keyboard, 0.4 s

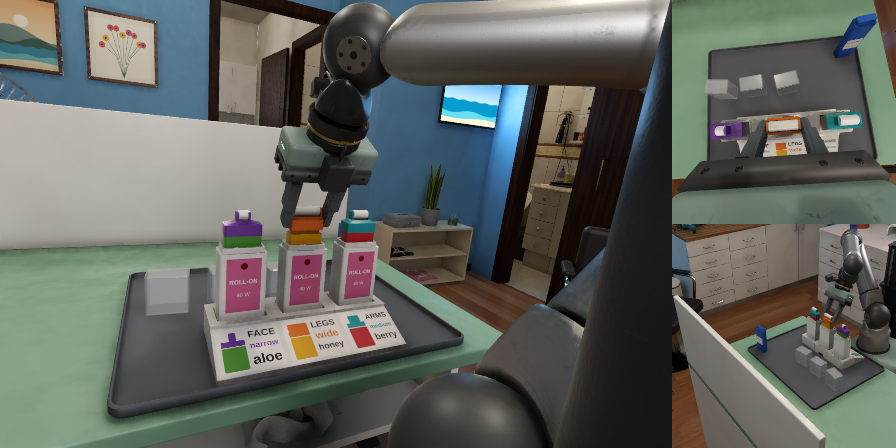R -31 102 487, -22 87 44, 90 1 43, 46. Base. Camera 277, 2 22 98, 100 -9 0

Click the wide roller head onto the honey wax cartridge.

> f11 x11
